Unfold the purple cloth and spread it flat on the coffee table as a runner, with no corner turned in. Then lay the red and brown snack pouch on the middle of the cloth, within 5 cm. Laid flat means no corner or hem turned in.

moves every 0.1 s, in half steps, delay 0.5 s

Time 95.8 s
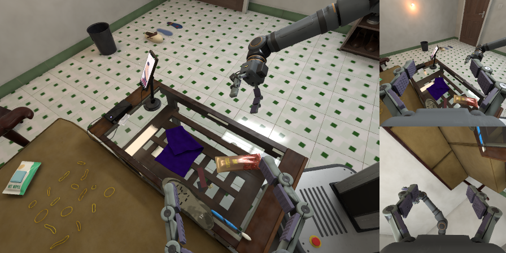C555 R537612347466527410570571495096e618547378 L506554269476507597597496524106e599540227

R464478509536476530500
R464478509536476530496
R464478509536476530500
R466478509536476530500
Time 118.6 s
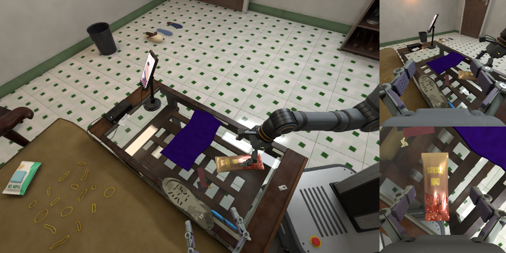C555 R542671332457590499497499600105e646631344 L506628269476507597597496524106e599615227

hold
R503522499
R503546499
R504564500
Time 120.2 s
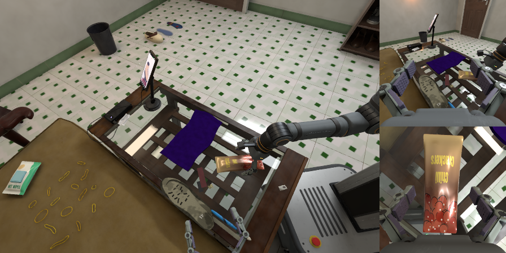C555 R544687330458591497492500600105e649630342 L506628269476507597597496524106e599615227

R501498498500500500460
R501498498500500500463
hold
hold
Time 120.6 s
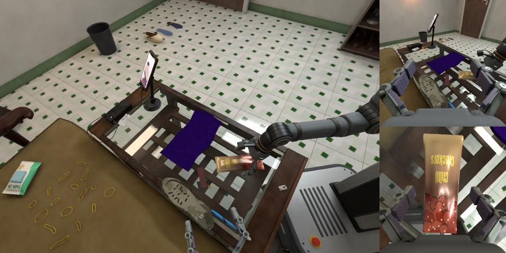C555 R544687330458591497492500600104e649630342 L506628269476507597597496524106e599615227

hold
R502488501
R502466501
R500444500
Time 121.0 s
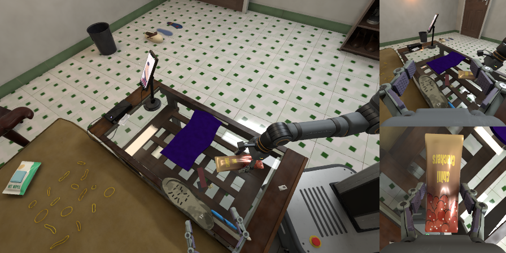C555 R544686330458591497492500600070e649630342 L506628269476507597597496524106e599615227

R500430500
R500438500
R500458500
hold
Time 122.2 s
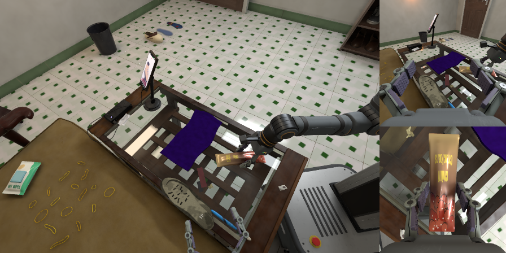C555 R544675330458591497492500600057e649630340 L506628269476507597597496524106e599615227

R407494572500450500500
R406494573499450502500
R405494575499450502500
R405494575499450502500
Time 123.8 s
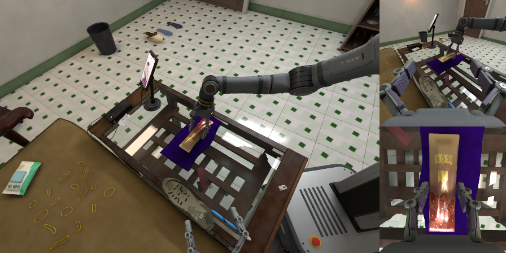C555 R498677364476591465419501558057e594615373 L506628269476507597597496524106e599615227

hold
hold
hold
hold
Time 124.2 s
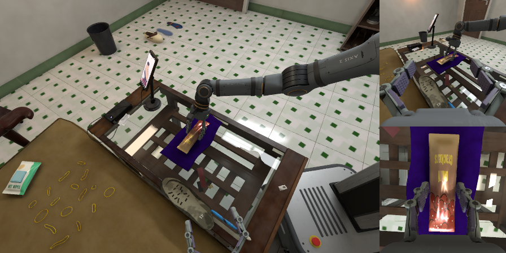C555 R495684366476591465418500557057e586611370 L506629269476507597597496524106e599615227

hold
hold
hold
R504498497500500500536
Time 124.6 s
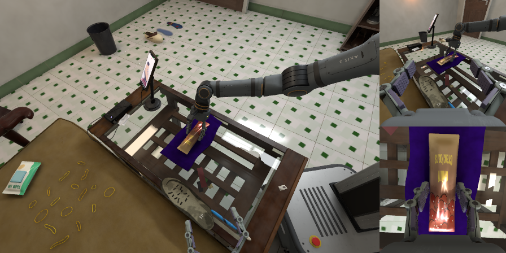C555 R495685366476591465418500557057e586611369 L506628269476507597597496524106e599615227

hold
hold
hold
hold
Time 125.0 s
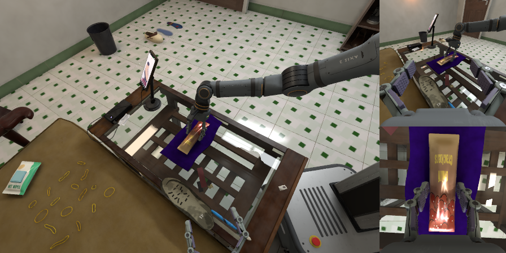C555 R495685366476591465418500557057e586611369 L506628269476507597597496524106e599615227

hold
hold
hold
R503480499
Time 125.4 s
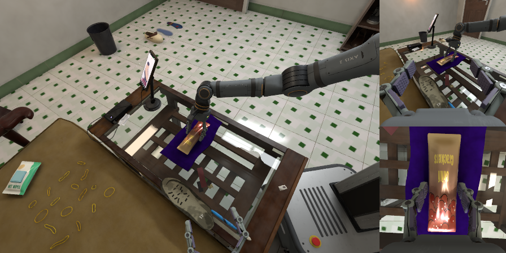C555 R496685366476591465418500557068e586611369 L506628269476507597597496524106e599615227

R503452499
R510420498499500502504
R527396496
R548386493500500500509
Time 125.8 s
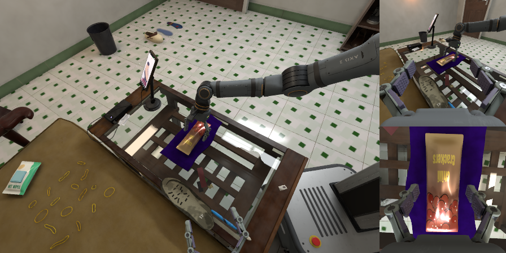C555 R496685366476591465418500557093e586611369 L506628269476507597597496524106e599615227

R566384489
R574394486498500499507
R571408485498498499500
R556432486
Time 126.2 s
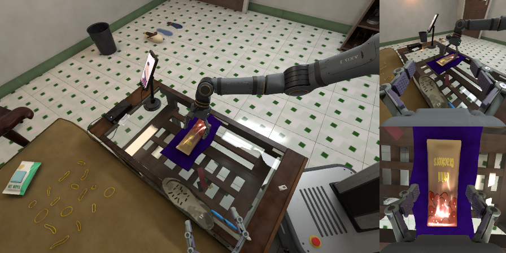C555 R496678366476591466418500557093e588612371 L506629269476507597597496524106e599615227

R537458490
hold
hold
hold
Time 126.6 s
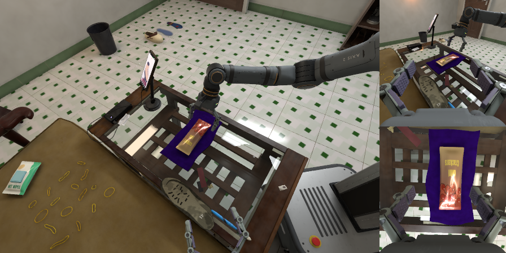C555 R505662365475591466418499558106e599614380 L506628269477507597597496524106e599615227

hold
hold
hold
R502496501
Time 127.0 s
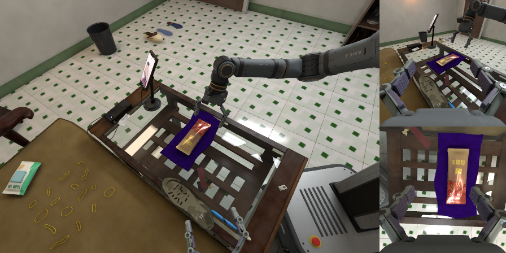C555 R510655363475591466418499557106e605612387 L506628269476507597597496524106e599615227

R501496503
hold
hold
hold
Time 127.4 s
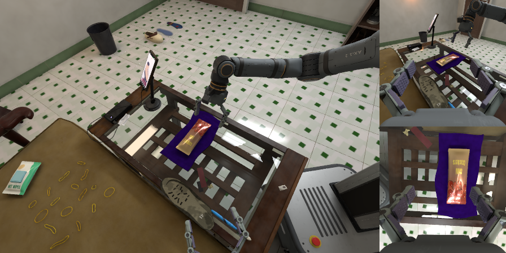C555 R510655363476591465418500557106e605612387 L506628269476507597597496524106e599615227

R501498498
hold
hold
hold
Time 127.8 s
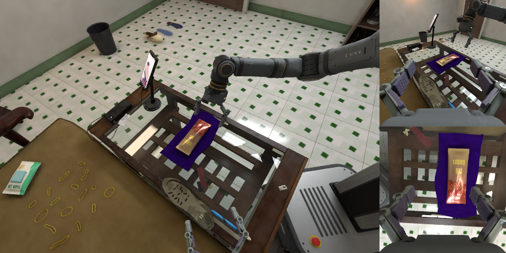C555 R510655364476591465418500557106e605612388 L506628269476507597597496524106e599615227

hold
hold
hold
hold
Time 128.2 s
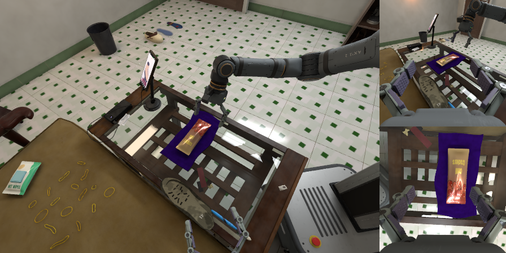C555 R510655364476591465418500557106e605612387 L506628269476507597597496524106e599615227

hold
hold
hold
hold
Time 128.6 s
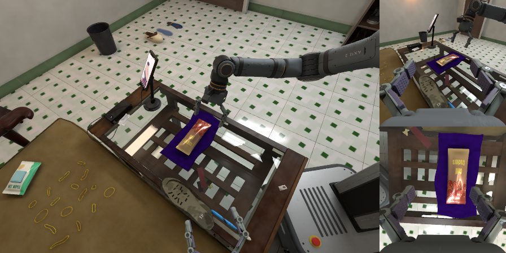C555 R510655364476591465418500557106e605612387 L506628269476507597597496524106e599615227

hold
hold
hold
hold
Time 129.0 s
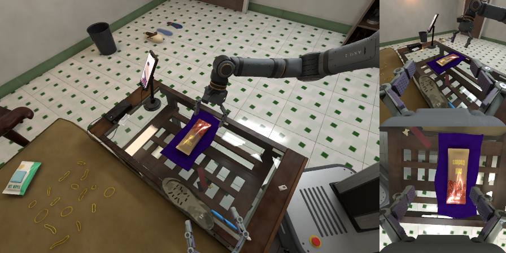C555 R510655364476591465418500557106e605612387 L506628269476507597597496524106e599615227

done
